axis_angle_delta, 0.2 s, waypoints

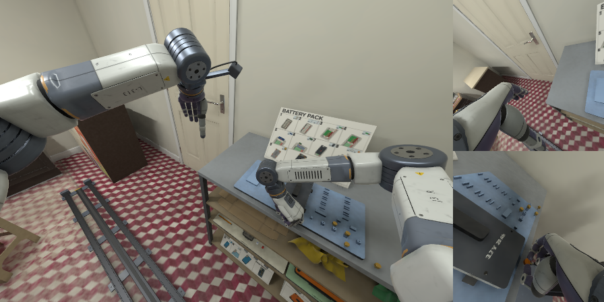R 389 -313 15, 0 0 -100, -79 -61 0, 3, tips 18 33 106, 19 58 108, 7 44 66, -10 42 58, -22 41 53. L 589 -40 341, 0 0 -100, -100 0 0, 96, tips 15 12 123, 21 -106 124, 4 -106 125, -13 -107 122, -28 -104 102. Base. Camera 135 -20 560, 79 -18 -58, -23 -97 0

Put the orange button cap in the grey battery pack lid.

right position: 0.1 0.0 2.7; gripper: 0.0; thumb: 0.0 0.1 -0.1; index: 0.0 -0.4 -0.2; middle: 0.0 -0.1 0.1; ring: 0.0 0.0 0.1; little: 0.0 0.0 0.1
left position: 0.0 0.0 0.0
